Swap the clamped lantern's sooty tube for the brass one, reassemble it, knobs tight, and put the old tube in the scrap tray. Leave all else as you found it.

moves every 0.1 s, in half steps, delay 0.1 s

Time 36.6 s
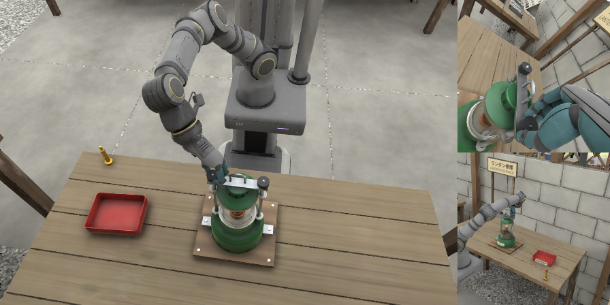C553 R488647338499600500585501447019t514523604i519554605m503555605e483614422

R498500498500456500500t499506498i499496499m500498499
R500500498500482500500t500499500i500501500m500501500
R500500498500518500500t500499500i500501500m500501500
R500500498500554500500t499499500i500501500m500502500
R500498498500592500500t499499500i500502500m500503500
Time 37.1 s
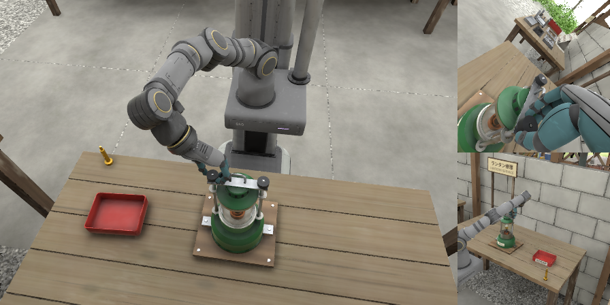C553 R488647338499600500593501463023t515521605i519556605m503556605e483616420

R500498500500620500500t499495500i500505500m500505500
R500500500500638500500i499506500
R500502500498644500500t499497500i499504500
R498504500498644500500t499500500
R496502501496642501500
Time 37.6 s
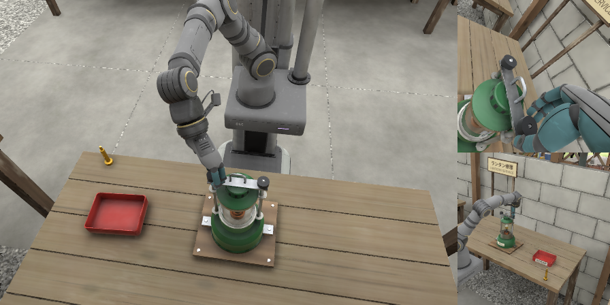C553 R488647338499600502538502408032t513516605i518562605m503561605e493599436

R498498498496638501500
R500494498496636501500
R499494496496636501500
R497496494498642502500
R497498494499646504500
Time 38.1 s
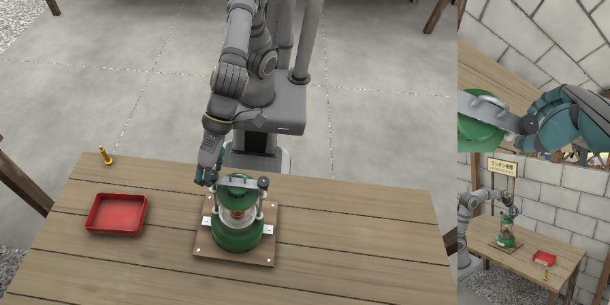C553 R488647338502600501434502425032t513517605i518562605m503561605e511594435

R497498494499648504500t500502500i500499500e494556388
R498498498501642506500t500506500i500495500m500496500
R498500500501634504500
R500502502503612504500t500502500i500495500m500496500
R502502502502584502500t501500499i500495500m500496500
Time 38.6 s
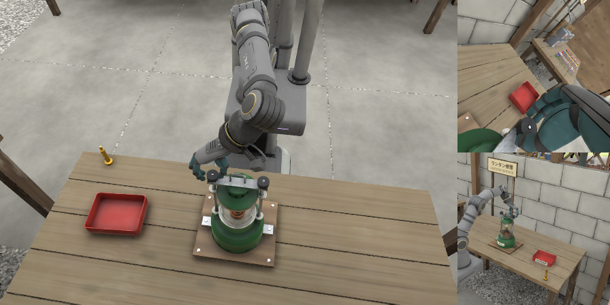C553 R487647337501600499402501518026t512519605i518558605m503558605e511608412

R502502502502552502500i500495500m500496500
Rt501503499i499500500m500501500
R500502502t501511498i499495498m500499499
R500502500502502500500t501519495i499490496m500496498
Rt501515497i500491497m500496499
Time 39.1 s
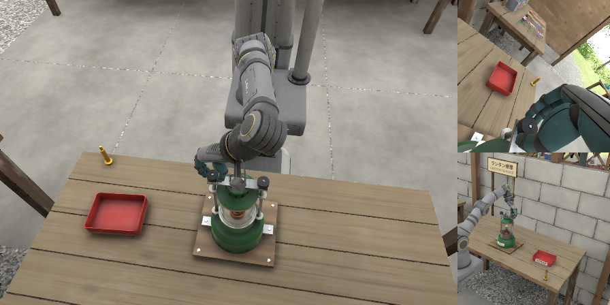C553 R487647337499600499411500546021t513522604i517555605m503556605e513615405

Rt501512497
R500500502t501514496i500490497
R500500502500492500500t501518494i499488496m501495498
R500500500500468500500t501521493i499487495m501494498
R498500500500436500500t501522493i499486495
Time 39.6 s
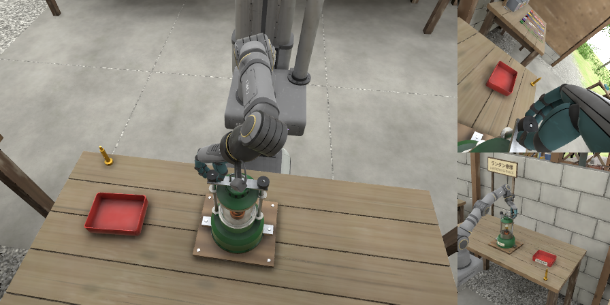C553 R487647337500600500409500542019t513523604i518554605m504555604e513614406

R498500500500400500500
R500500502500376500500
R500500502500360500500e488420627
R500500502502354500500
R500500502502352500500
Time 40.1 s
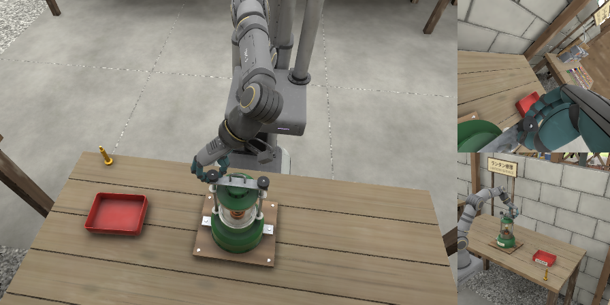C553 R488647337500600500409501458019t513523604i518554605m504555605e510597429

R500500502500354500500
R498500502498358500500
R496500503498362500500
R496500501498362500500i499485495m500492497
R496500499498358498500e392540485
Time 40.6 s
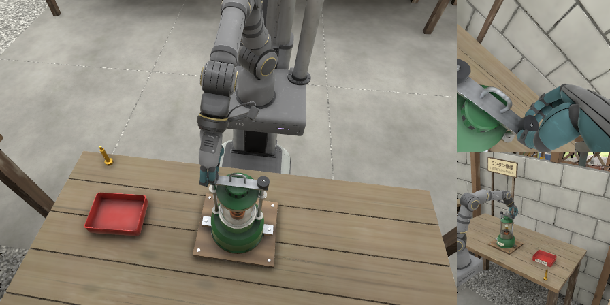C553 R488647338499600502490502401019t513524604i518555605m504556605e505594440

R496500499497354496500
R496498499497354496500
R496498499497360496500
R496500499499372496500
R496500499500398498500
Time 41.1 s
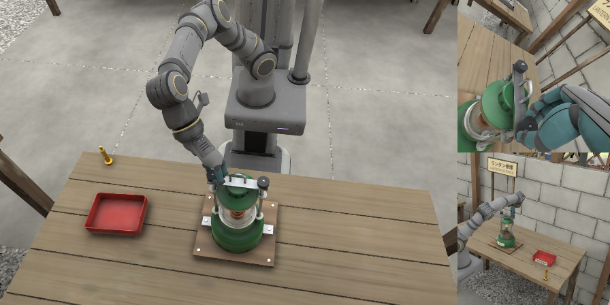C553 R488647338499600500580501440019t514523604i519554605m503555604e484610426

R498502498500426498500t500517494i499490496m500495498
R498502498500456500500t500506499i499496499m500499500
R498500498500482500500t499499500i500501500m500501500
R500500498500518500500t499499500i500501500m500501500
R500500498500552500500t499498500i500501500m500502500
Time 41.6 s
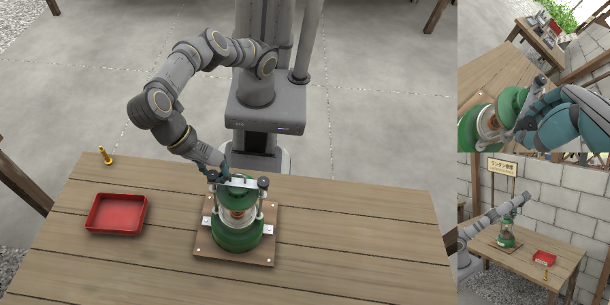C553 R488647338499600500594501466022t515521605i519556605m503556605e484618416

R500500500500592498500t499498500i500502500m500503500
R500500500500620498500t499496500i500504500m500505500
R500502500500638500500t499496500i499505500
R500502500500644500500t499498500
R498502500498646500500i499502500
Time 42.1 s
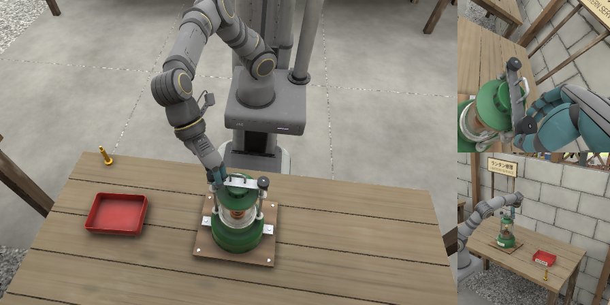C553 R488647338499600502539502408032t513517605i518561605m503561605e493600436

R496500501496642501500
R498496498496638501500m500500501
R500494498496636501500
R499494496498638502500
R497496496499642504500
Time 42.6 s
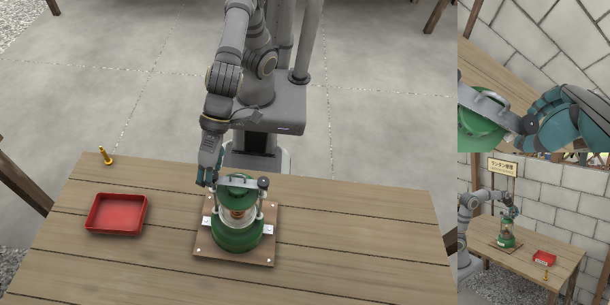C553 R488647338502600501442502419032t513517605i518562605m503561606e511593438

R495496495499646504500e496536410
R495496495499648504500t500502500i500499500m500498500
R495498497499644504500t500506500i500495500m500494500
R498500500501634504500
R502502502503610504500t500502500i500495500m500494500
